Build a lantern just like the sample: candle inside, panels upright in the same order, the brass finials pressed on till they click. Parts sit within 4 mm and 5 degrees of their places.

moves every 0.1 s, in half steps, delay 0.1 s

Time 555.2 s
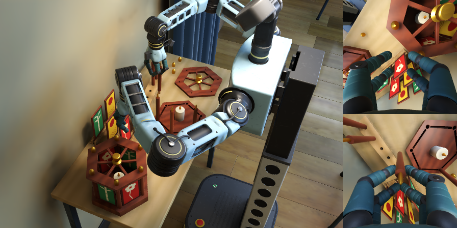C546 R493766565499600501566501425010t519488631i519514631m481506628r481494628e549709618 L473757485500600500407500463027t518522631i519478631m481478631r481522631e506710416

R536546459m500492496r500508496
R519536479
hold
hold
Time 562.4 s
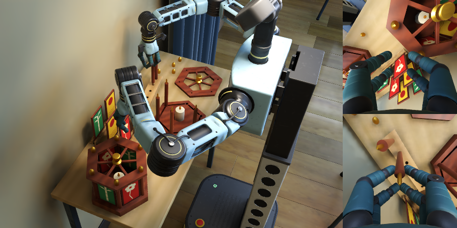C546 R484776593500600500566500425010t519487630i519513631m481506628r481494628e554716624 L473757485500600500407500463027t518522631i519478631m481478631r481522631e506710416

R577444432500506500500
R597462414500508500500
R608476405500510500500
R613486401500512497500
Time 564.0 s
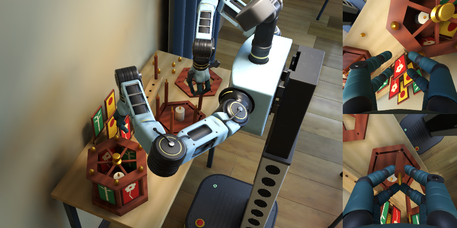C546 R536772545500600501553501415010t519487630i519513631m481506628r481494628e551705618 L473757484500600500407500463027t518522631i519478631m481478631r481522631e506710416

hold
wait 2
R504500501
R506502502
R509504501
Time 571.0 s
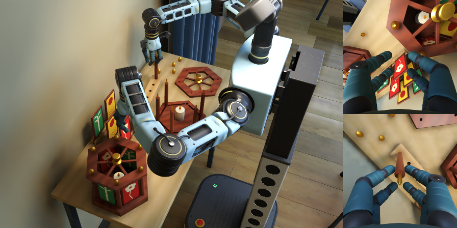C546 R486781605500600500553500415015t519484631i519516631m481513631r481488631e559719628 L473757485500600500407500463027t518522631i519478631m481478631r481522631e506710416

Rt500512496i500482493m500487494r500514493
Rt500511496
Rt500509496i500485494m500494497r500506497
Rt500506498i500491497m500499500r500501500
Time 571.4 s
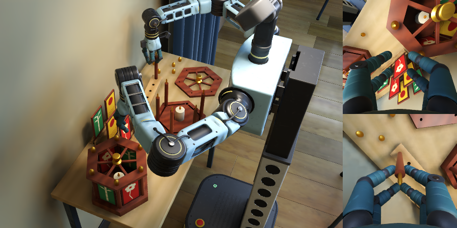C546 R486781605500600500553500415010t519487631i519513631m481507628r481495628e559719628 L473757485500600500407500463027t518522631i519478631m481478631r481522631e506710416

Rt500505499i500492498m500501501r500499501
hold
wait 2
R503478500
R503454500e500476497
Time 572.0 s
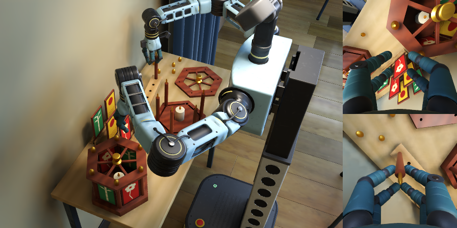C546 R486781605500600500553500415011t519487631i519514631m481508629r481493629e559719628 L473757485500600500407500463027t518522631i519478631m481478631r481522631e506710416

R507430493
R517420483
R537426458
R559440434
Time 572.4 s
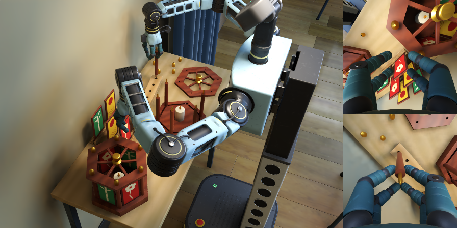C546 R487772603500600500553500415011t519487631i519514632m481508629r481493629e560715628 L473757485500600500407500463027t518522631i519478631m481478631r481522631e506710416

R578458413t500506498i500490496m500498499r500502499
R589474401t500507497i500488495m500496498r500504498
R594486395t500508496i500486494m500495497r500505497
R596496391t500509496i500485494m500494497r500506497
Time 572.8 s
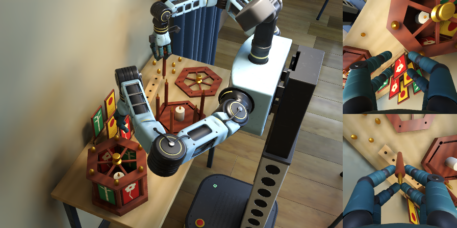C546 R498765591499600501553501415011t519487631i519514631m481508629r481494629e563711630 L473757485500600500407500463027t518522631i519478631m481478631r481522631e506710416

R597504390t500510496i500483493m500493497r500507497
R598510393i500483492m500492496r500508496e491488491
R593520396
R586530406
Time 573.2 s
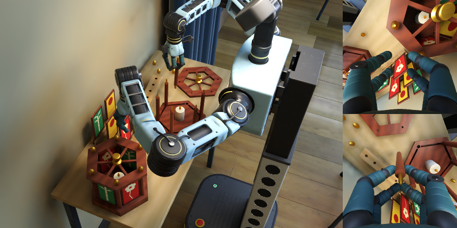C546 R512766574499600501553501415010t519487631i519513631m481507628r481495628e564710630 L473757485500600500407500463027t518522631i519478631m481478631r481522631e506710416

R566540427
R545544453
R524534476
R512520489
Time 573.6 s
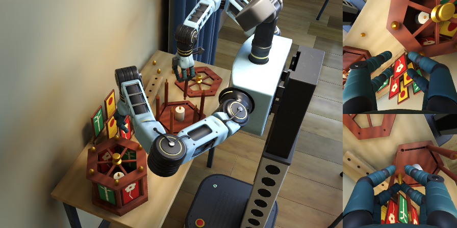C546 R521771563500600501553501415010t519487631i519513631m481507628r481495628e561710628 L473757485500600500407500463027t518522631i519478631m481478631r481522631e506710416

Rt500507497i500488495m500497499r500503499
Rt500505498i500492497m500501500r500499500
hold
Rm500501500
Rt500505499
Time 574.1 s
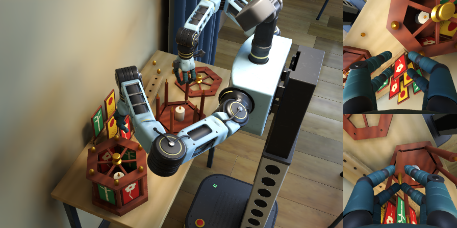C546 R522773563500600500553500415011t519486631i519514631m481508628r481493628e560711628 L473757485500600500407500463027t518522631i519478631m481478631r481522631e506710416

R504502501
R506504499
R508506499
R508508499
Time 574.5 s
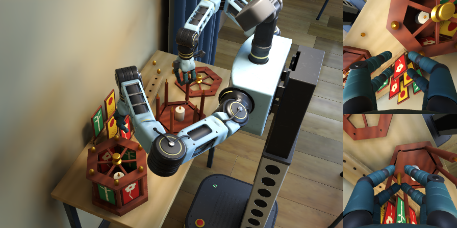C546 R522774562500600500553500415011t519486631i519514631m481509628r481493628e560711628 L473757485500600500407500463027t518522631i519478631m481478631r481522631e506710416

hold
R506506499
R504508501
R503510500
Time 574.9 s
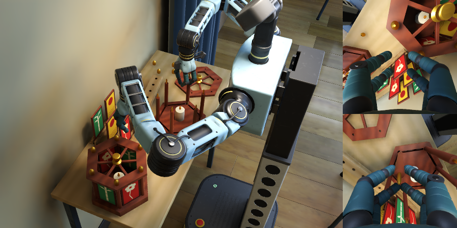C546 R523775562500600500553500415011t519486631i519514631m481509628r481494628e560711628 L473757485500600500407500463027t518522631i519478631m481478631r481522631e506710416

R502512501
R502514501
R503516500t500506498m500499500r500501500
R503496500t500507497i500490496m500497499r500503499
